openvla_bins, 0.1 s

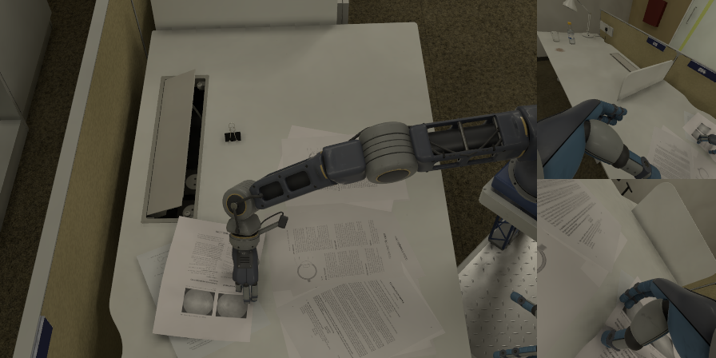R -39 240 1553, 0 59 81, -1 81 -59, 46, tips 13 7 104, 20 66 105, 5 66 105, -9 34 55. L 391 241 1134, -66 -7 75, 32 -92 21, 81, tips 13 10 103, 18 -89 104, 3 -89 105, -11 -90 102. Camera 2193, -5 -58 -81

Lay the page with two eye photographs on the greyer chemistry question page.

128 128 128 128 128 128 88 128 129 127 128 127 128 128 128 128 128 128 128 128 128 128 128 128 128 255 128 128 128 128 128 128 128 128 128 128 128 128
